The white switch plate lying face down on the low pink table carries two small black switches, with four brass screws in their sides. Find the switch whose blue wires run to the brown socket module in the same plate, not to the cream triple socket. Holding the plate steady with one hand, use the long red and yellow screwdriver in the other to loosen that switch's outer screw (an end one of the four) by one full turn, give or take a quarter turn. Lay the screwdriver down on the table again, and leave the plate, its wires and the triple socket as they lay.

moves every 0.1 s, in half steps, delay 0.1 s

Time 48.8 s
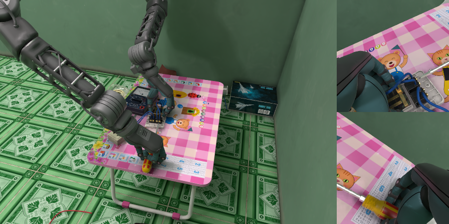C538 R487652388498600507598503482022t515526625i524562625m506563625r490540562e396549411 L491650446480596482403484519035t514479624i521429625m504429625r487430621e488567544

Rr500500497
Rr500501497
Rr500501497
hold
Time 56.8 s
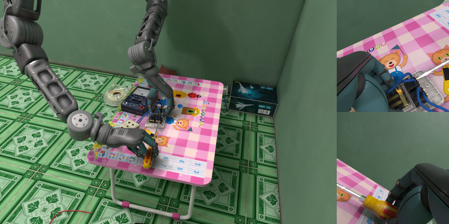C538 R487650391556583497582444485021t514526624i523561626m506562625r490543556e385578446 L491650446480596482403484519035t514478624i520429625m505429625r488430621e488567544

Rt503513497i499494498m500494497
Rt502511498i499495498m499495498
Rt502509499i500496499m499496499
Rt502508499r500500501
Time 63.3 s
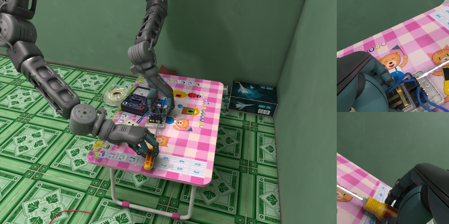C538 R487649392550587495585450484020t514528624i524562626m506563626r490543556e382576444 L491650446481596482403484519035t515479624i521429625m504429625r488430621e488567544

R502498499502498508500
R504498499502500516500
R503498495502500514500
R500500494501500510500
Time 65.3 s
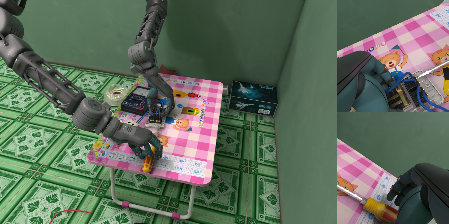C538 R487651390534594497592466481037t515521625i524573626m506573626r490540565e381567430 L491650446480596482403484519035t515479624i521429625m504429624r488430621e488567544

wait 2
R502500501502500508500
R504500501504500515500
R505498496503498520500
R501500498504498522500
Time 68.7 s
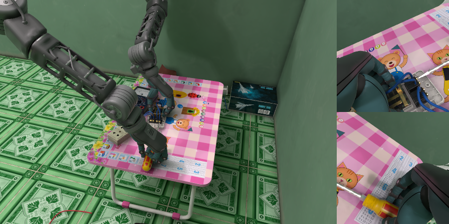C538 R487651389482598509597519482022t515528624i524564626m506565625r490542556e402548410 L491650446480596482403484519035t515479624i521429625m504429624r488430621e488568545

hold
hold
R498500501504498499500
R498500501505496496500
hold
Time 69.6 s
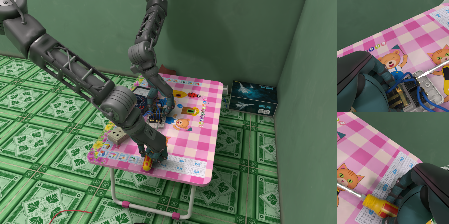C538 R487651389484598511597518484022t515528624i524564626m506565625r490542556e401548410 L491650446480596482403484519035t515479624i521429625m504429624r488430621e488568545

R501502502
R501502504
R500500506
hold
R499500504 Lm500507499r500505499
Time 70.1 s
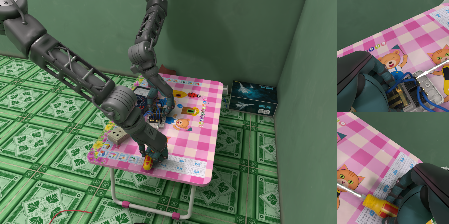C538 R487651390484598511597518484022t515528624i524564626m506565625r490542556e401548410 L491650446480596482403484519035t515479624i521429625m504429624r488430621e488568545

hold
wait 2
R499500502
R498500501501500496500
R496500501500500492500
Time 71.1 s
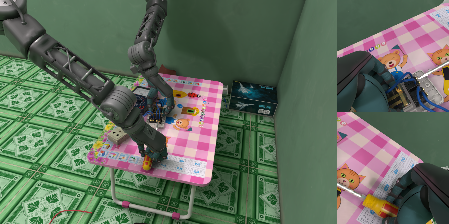C538 R487651390482598512597519484022t515528624i524564626m506565625r490542556e402548410 L491650446481596482403484519035t515479624i521429625m504429625r487430621e488567544

hold
R497500505
hold
hold
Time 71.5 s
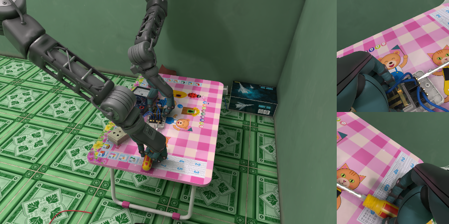C538 R487651390484598511597518484022t515528624i524564626m506565625r490542556e401548410 L492650446481596482403484519035t515479624i521429625m504429625r487430621e488568545

hold
R500502500
R499500498
R501500498
R501500496
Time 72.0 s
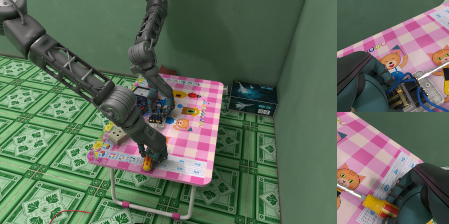C538 R487651390484598511597518484022t515528624i524564626m506565625r490542556e401548410 L491650446481596482403484519035t515479624i521429625m504429625r487430621e488568544

hold
hold
hold
R499500502
R501498502
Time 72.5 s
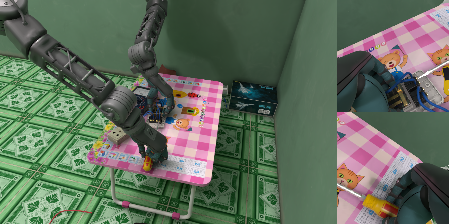C538 R487651389484598511597518484022t515528624i524564626m506565625r490542556e402548410 L491650446481596482403484519035t515479624i521429625m504429625r487430621e488567544

R501498502
R501500502
R499500502
hold
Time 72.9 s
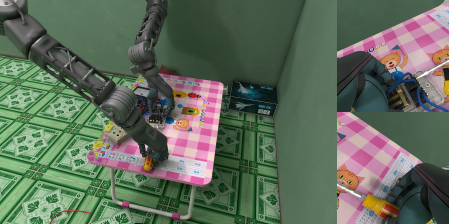C538 R488651390484598511597518484022t515528624i524564626m506565625r490542556e402548410 L491650446481596482403484519035t515479624i521429625m504429625r487430621e488567544

hold
hold
hold
R498502501
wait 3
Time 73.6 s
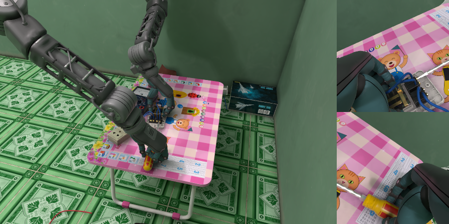C538 R487651390484598511597518484022t515528624i524564626m506565625r490542556e401548410 L491650446481596482403484519035t515479624i521429625m504429625r487430621e488567544

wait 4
R501500502
R499500504
hold
R499500502
hold
hold
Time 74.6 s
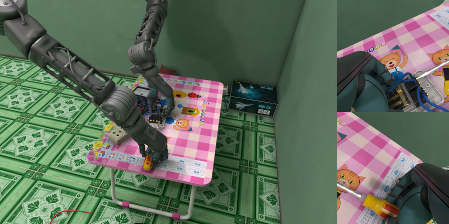C538 R488651390484598511597518484022t515528624i524564626m506565625r490542556e401548410 L491650446481596482403484519035t515479624i521429625m504429625r487430621e488567544

R499498502499500490500
R497498503498500478500
R491500505497498466500
R491500507495498458500
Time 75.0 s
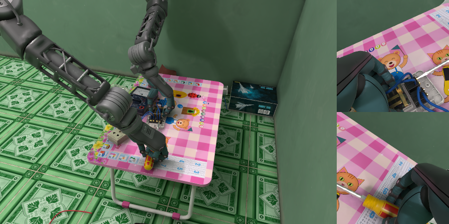C538 R488651390494599510598507484021t515529624i524564626m506565626r490542556e399548410 L491650446481596482403484519035t515479624i521429625m504429625r487430621e488568545

R491500507493500458500t504525491m499485493r500501500
R493500506494500462500
R493500504495500466500
R492500502496500470500
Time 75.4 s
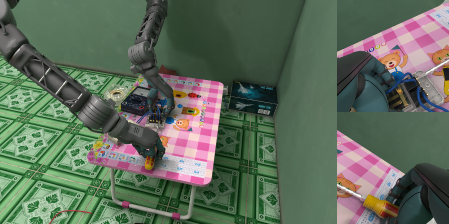C538 R488650390525597506596476485021t515529624i524565626m505566626r490543556e385559420 L491650446481596482403484519035t515479624i521429625m504429625r487430621e488568545

R492502500495500476500e480548555
Re492524529
R498500501
hold
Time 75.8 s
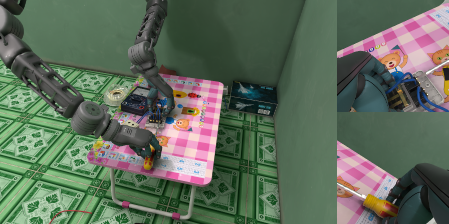C538 R487650390535594504593466486021t515529624i524565626m505566626r490543556e383565427 L491650446481596482403484519035t515478624i521429625m504429625r487430621e488567544

hold
R498500501499500488500
R496498501495500474500
R491500505492500465500
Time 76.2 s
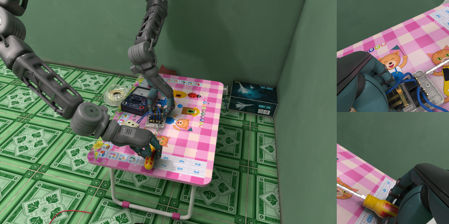C538 R487650390540592503591461486021t515529624i524565626m505566626r490543556e383567429 L492650446481596482403484519035t515479624i521429625m504429625r487430621e488567544

R488500503490500457500
R488500503489500453500
R492500502489498453500
R494500502491498459500
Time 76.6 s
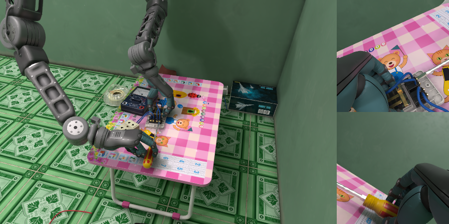C538 R486649391569572497572431491021t515529624i524565626m505565626r490543556e391580447 L491650446481596482403484519035t515478624i521429625m504429625r487430621e488567544

R496498501491500469500
R499498502495500483500
hold
hold
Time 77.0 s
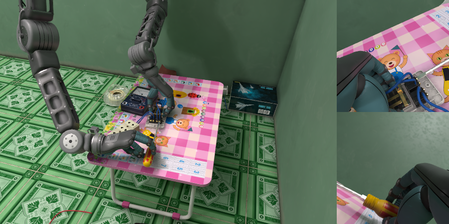C538 R487648391579561495561421494021t515529624i524565626m505565626r490543556e398581447 L491650446481596482403484519035t515478624i521429625m504429625r487430621e488567544

hold
R500504500505500511500
R499508498509502518500
R500506500508502512500
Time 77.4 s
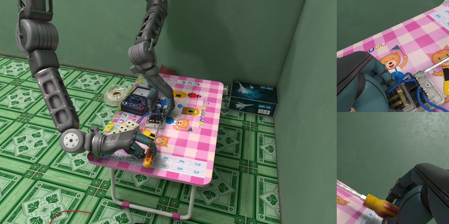C538 R487649390575566497566425492021t516529624i524565626m505565625r490543556e395581447 L491650446481596482403484519035t515478624i521429625m504429625r487430621e488567544

R498502501
hold
hold
Rt501519495i499487496m500489495
Rt500514497i499490497m500492497 Lt502463486i499520494m500508498r501506498
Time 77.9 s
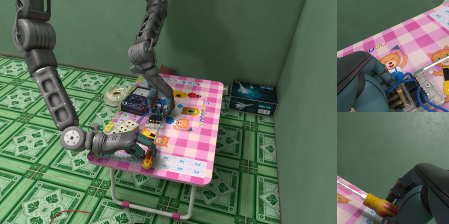C538 R487650390574568498567427490021t516528624i524565626m505565625r490543556e395581447 L491650446481596482403484519035t515478624i521429625m504429625r487430621e488567544

Rt500511497i499492497m500493497
Rt500510498i499494498m500495498
Rt501509498i500496499m501497499
Rt501508498m501498499r500500501
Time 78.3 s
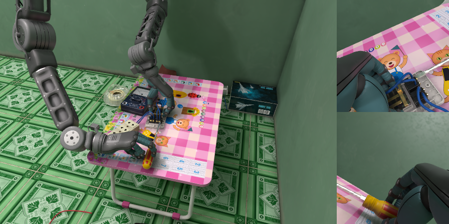C538 R487650390574568497567427490023t515526625i524563625m505564625r490543556e395581447 L491650446481596482403484519035t515479624i521429625m504429625r488430621e488567544

R499500502499498502500t501507498i500497499r500499502
R501500502499498511500t500506499m500498499r500499503
R502502501501498518500r500499503
R502502501505498524500t500505499
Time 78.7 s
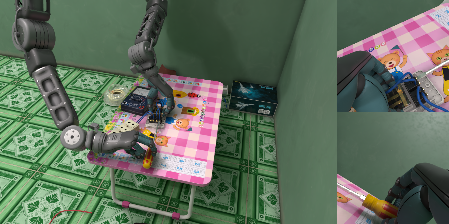C538 R487650390571570498570429491024t515526624i524564625m506565625r490542558e393580447 L492650446480596482403484519035t515479624i521429625m504429625r488430620e488567544

R501500502504500522500i499497500r500499502
R499500502502500514500m500499500r500499502
hold
Lr501505499
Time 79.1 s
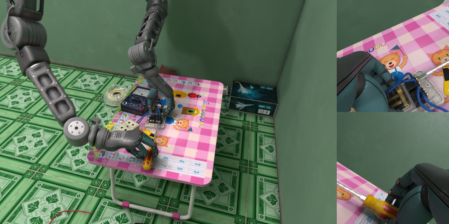C538 R487650390561579500579439490024t515525625i524564626m506565625r490541560e388578445 L491650446480596482403484519035t515479624i521429625m504429625r488430620e488567544

Rr500500501
R500500500501500502500
R502502499506500515500
R504502499508500529500
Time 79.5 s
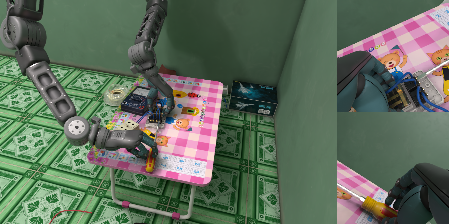C538 R487650391559581500580441490019t515529624i524562626m506564625r490541562e387577443 L491650446480596482403484519035t515478624i521429625m504429625r489430621e488567544

R504504499510500535500e477460440
R504506501509500533500
R501508502506502521500
Rt500501500
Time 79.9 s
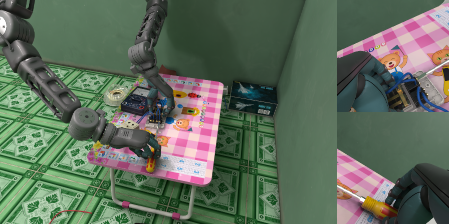C538 R488650390540592506591461487020t515530624i524563626m506565625r490541562e384570432 L492650446480596482403484519035t515479624i521429625m504429625r489430621e488567545

hold
R495508504
Ri500498499
R495504504t500501500i500499500m500499500
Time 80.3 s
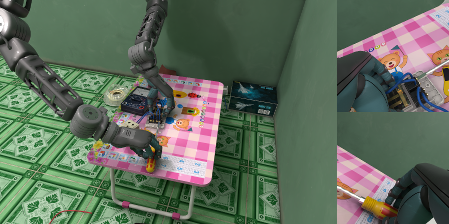C538 R488651390539592506592462486020t515530624i524564626m506565625r490541562e384569432 L492650446480596482403484519035t515479624i521429625m504429625r489430621e488567544

R495500504t500499500i500501500m500501500
R495500504t500496500i500503500m500503500
R497500503501498502500t500494500i500505500m500506500
R502500501500498508500t500494500i500509499m500507500r500500502
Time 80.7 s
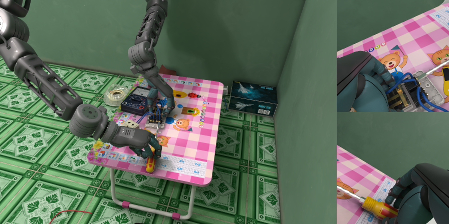C538 R487650390538592506592463486024t515527624i524566626m506567625r490541562e383569431 L491650446480596482403484519035t515478624i521429625m504429625r489430621e488568544

R506500500501498518500m500504500r500499503
R511500501502498529500i500503500r500499503
R511500501502498539500e536434428
R510502499502498543500t500499500r500500501
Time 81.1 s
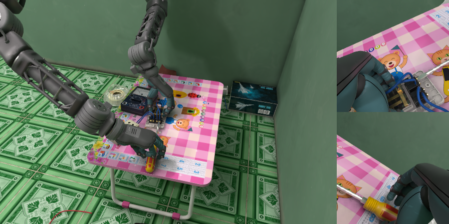C538 R488651391519598507598482488035t515523624i524573625m506572625r490540565e387559420 L491650446481596482403484519035t515478624i521429625m504429625r489430621e488567544

R510506499502498545500r500500501
R508508500502498545500
R508508500502498543500
R506506500501498533500
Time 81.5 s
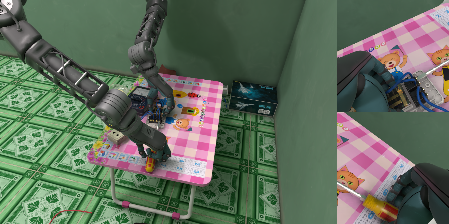C538 R489652390491599508599510489035t515522624i524572626m506572625r490540566e397553414 L492650446481596482403484519035t515478624i521429625m504429625r489430621e488567544

R504504501502500522500
R501502502501500512500
hold
hold
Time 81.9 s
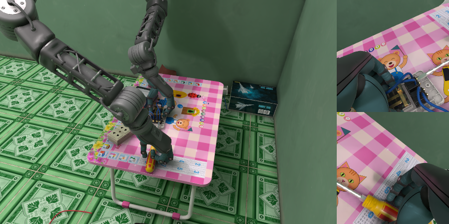C538 R489652390477597508597524490035t515522624i524572626m506572625r490540566e405553414 L492650446480596482403484519035t515478624i521429625m504429625r489430621e488567544

R498502501
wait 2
R497500503500502500500 Lt503463486r500505499
R494500502t500504501i500494500m500495500
hold
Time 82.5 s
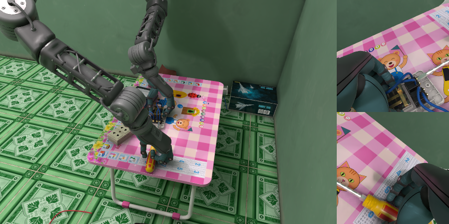C538 R489652390477597508597524489035t515522624i524572626m506572625r490540566e405553413 L492650446480596482403484519035t515478624i521429625m504429625r488430621e488567544

Rt500504500i500494500m500495500
Rt500505500i500494500m500495500
Rt500505500i500494500m500495500
Rt500501500i499498500m500499500
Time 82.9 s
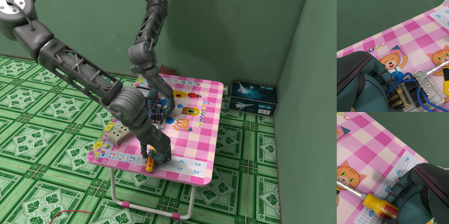C538 R489652390477597508597524489025t515526625i524565626m506566626r490540566e404553413 L492650446480596482403484519035t515478624i521429625m504429625r488430621e488567544

Rt500506498i499497499m500499499r500500499
Rt501508498r500500497
Rt501509498i500495499m500496499
Rr500500497
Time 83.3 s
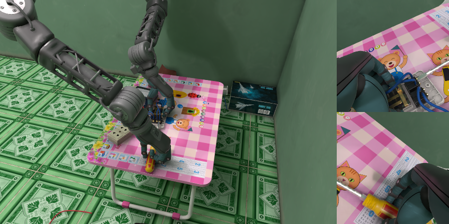C538 R489652390477597508596524489024t515527624i524565626m507566625r490540564e404553413 L491650446480596482403484519035t515478624i521429625m504429625r488430621e488567544

Ri499494498r500500497
hold
hold
R499500502501502502500i499495499r500501498
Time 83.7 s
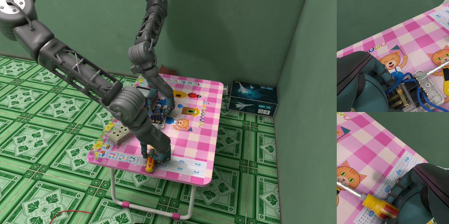C538 R489652389477597508596524489024t515526625i524565626m507565626r490540561e404553413 L491650446480596482403484519035t515478624i521429625m504429625r488430621e488567544

R499500504501504502500
R499500504500504500500
R499502502
hold
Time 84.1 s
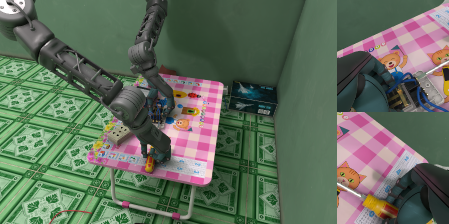C538 R489652390477597509596524487024t515527625i524565626m507566626r490541559e404553413 L492650446480596482403484519035t515478624i521429625m504429625r488430621e488567544

hold
Rt501510498i499494498m499495498r500501500
R499500504500502500500t502519495i499490497m499491497
Rt503528490i498485495m499487494r500501499
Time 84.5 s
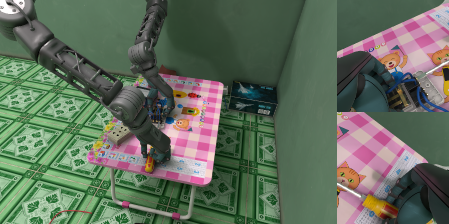C538 R489652390477597509596524487023t515526625i524564626m506565626r490541559e404553413 L491650446480596482403484519035t515478624i521429625m504429625r488430621e488567544

Rt504529490r500501498
Ri498485495m500487494
Rr500501498
hold
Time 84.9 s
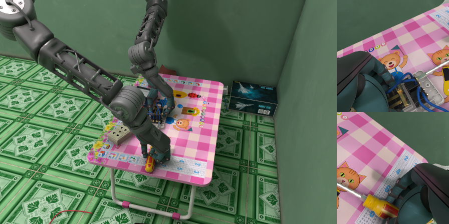C538 R489652390477597509596524486022t514528624i524564626m507565625r490543557e404553413 L492650446480596482403484519035t515478624i521429625m504429625r488430621e488567544

R499500504500500492500
R497498505497500482500
R493496506494500472500
R491496507494500464500
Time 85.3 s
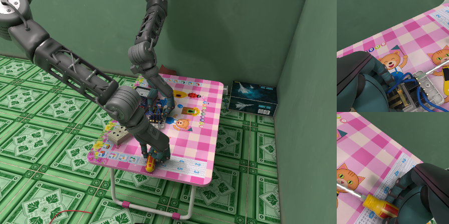C538 R489652390485599507598516485021t514528624i524564626m507565625r490543556e401553413 L492650446480596482403484519035t515479624i521429625m504429625r488430621e488567544

R491496507495500460500
R492496508495500458500
R494496508493500460500
R494498508494500464500
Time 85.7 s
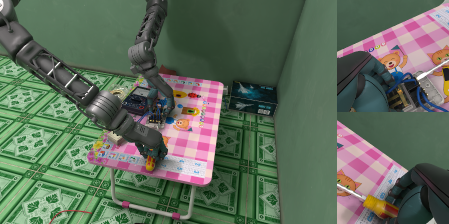C538 R489651390513599503598487485021t514528624i524564626m507565625r490543556e391553414 L492650446480596482403484519035t515479624i521429625m504429625r488430621e488567544

R493500506494500471500t505528490
R491502505495500476500
R493500504497500482500
hold
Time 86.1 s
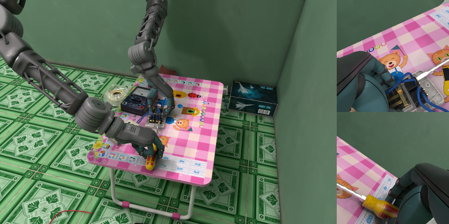C538 R488650390533594499593467486021t514528624i524564626m507565625r490543556e383566429 L491650446480596482403484519035t515478624i521429625m504429625r488430621e488567544

R499502502
hold
hold
R499498502497500488500
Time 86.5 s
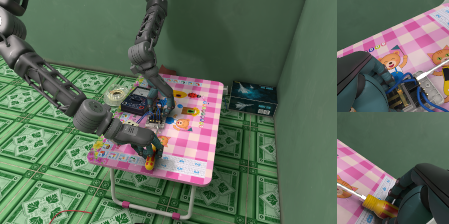C538 R488650390534594499593466486021t515528624i524564626m507565625r490543556e383567430 L492650446480596482403484519035t515478624i521429625m504429625r488430621e488567544

R495496504495500476500
R489500505492500465500
R488500503490498455500
R489502505490498451500 Lt504463486r499505499
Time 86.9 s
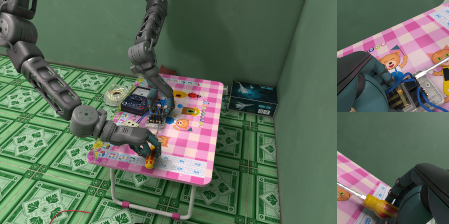C538 R488649390552585496585448488021t515528624i525564626m507565625r490543556e384575441 L491650446480596482403484519035t515478624i521429625m504429625r488430621e488567544

R491500505489498451500
R495500504491498459500t505528490
R497500503493498469500
R499500502495498483500
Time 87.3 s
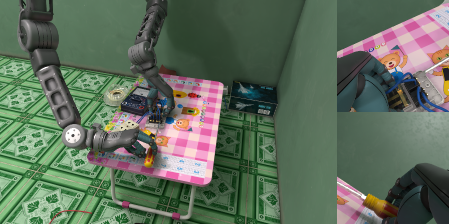C538 R487648391577564492563423493022t515528624i525564626m507565625r490543556e396582451 L492650446481596482403484519035t515478624i521429625m504429625r487430621e488567544

hold
hold
hold
R499504502503502512500
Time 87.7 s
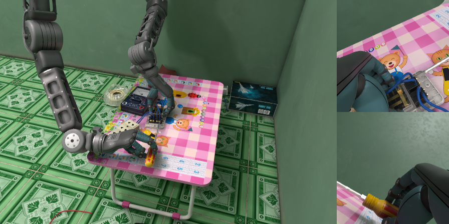C538 R488648390580560491559420495022t515528624i525564626m507565625r490543556e400582450 L491650446480596482403484519035t515478624i521429625m504429625r487430621e488567544

R501508502507504517500
R501506502506502513500
R501502502502500506500
hold
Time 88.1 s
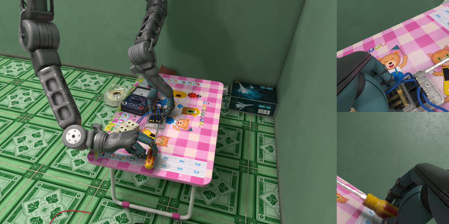C538 R488649390574566492566425491022t515528624i525564626m507564625r490543556e397582451 L491650446480596482403484519035t515478624i521429625m504429625r487430621e488567544

hold
R499502502t505525492i497487496m498489496
Rt504519494i498489497m499491497r500500499
Rt504515496i498491498m499493498
Rt504512497i499493498m500495498
